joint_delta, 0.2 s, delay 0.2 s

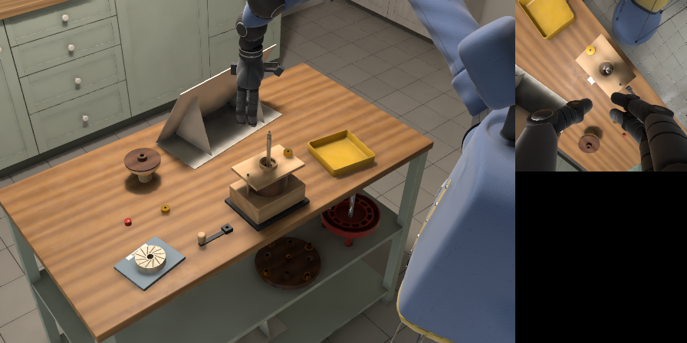R joints 127 30 -109 110 -79 28 55, 703 -111 1157, 2 0 -100, -38 93 -1, 29, tips 0 -26 177, 15 26 178, -15 25 178. Torso joints 660. Camera 24 1093 2122, 36 -67 -64, -87 -49 1

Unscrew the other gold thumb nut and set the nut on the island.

R564574439616541509665501t500500500i500500500m500500500
